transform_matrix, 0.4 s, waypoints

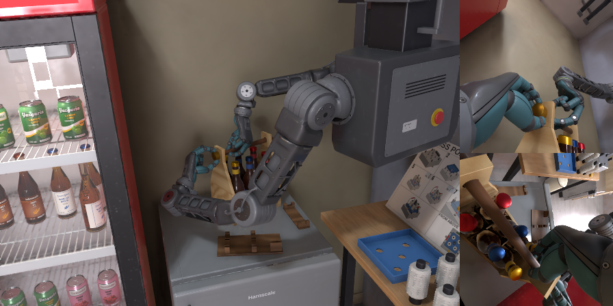R 518 207 268, 40 51 -76, -87 -7 -50, 12, tips 15 31 124, 24 57 125, 6 58 124, -10 43 56. L 516 282 266, 10 -100 0, -52 -5 -85, 24, tips 15 -27 124, 24 -67 125, 6 -66 125, -10 -43 56. Base. Camera -693 882 843, 81 -44 -39, -50 -86 -6
right matrix: 0.309 -0.865 0.395 0.518 -0.857 -0.073 0.510 0.207 -0.412 -0.496 -0.764 0.268; gripper: 0.012; thumb: 0.015 0.031 0.124; index: 0.024 0.057 0.125; middle: 0.006 0.058 0.124; ring: -0.010 0.043 0.056
left matrix: -0.848 -0.520 0.099 0.516 -0.084 -0.053 -0.995 0.282 0.523 -0.852 0.001 0.266; gripper: 0.024; thumb: 0.015 -0.027 0.124; index: 0.024 -0.067 0.125; middle: 0.006 -0.066 0.125; ring: -0.010 -0.043 0.056
base: 0.000 0.000 0.000

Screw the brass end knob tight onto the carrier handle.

right matrix: 0.308 -0.866 0.395 0.518 -0.857 -0.071 0.511 0.207 -0.414 -0.496 -0.764 0.269; gripper: 0.000; thumb: 0.017 0.047 0.119; index: 0.023 0.053 0.123; middle: 0.005 0.048 0.120; ring: -0.010 0.042 0.056
left matrix: -0.956 -0.280 0.091 0.515 -0.087 -0.025 -0.996 0.283 0.281 -0.960 0.000 0.267; gripper: 0.010; thumb: 0.016 -0.037 0.121; index: 0.023 -0.060 0.124; middle: 0.006 -0.062 0.124; ring: -0.010 -0.042 0.056
